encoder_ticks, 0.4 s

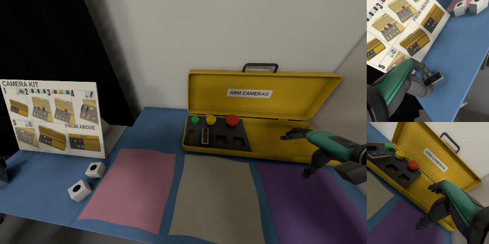R joints 2 29 23 144 42 -85 5, 438 -287 868, 21 5 -98, 96 15 21, 96, tips 15 -12 123, 21 106 124, 4 106 125, -13 107 122, -28 104 102. L joints 100 103 -106 50 142 -77 -95, 281 723 800, 0 -1 -100, -86 51 -1, 21, tips 15 -29 124, 23 -65 125, 6 -65 125, -10 -41 60, -21 -40 54. Torso joints 163. Base. Head 8 30. Camera 190 13 1208, 72 12 -68, 14 -99 -3
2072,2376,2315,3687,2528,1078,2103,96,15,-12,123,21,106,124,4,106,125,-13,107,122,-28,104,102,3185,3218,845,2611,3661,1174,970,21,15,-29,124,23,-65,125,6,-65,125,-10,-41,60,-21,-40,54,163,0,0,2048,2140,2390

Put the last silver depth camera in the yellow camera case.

2071,2376,2316,3687,2528,1078,2103,96,15,-12,123,21,106,124,4,106,125,-13,107,122,-28,104,102,3177,3243,916,2646,3609,1151,1013,6,17,-51,117,22,-54,122,6,-53,121,-10,-42,57,-21,-41,52,163,0,0,2048,2139,2390
